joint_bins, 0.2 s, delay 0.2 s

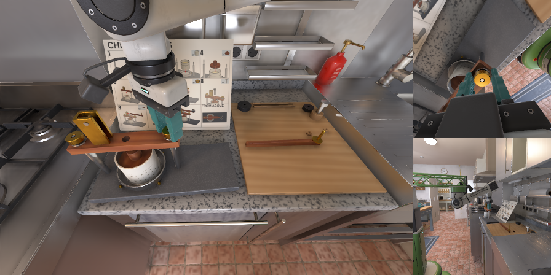R joints 28 114 -89 116 112 -80 139, 764 199 177, 0 0 -100, -78 -63 -1, 35. Torso joints 358. Base. Head -14 48. Camera 519 176 409, 65 -16 -74, -24 -97 0

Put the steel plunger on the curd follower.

131 119 147 125 128 107 128 95 128 128 128 128 128 128
